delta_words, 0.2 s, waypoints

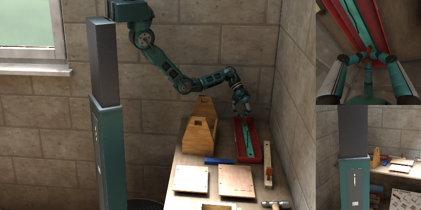R 457 834 1849, 23 97 0, -44 10 89, 10, tips 0 -14 152, 10 6 152, -12 7 152. Base. Camera 921, -1 38 92, 100 1 0

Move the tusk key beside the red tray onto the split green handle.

R down 1 away 1 close 10t499512495i486496493m517488489 B500500500
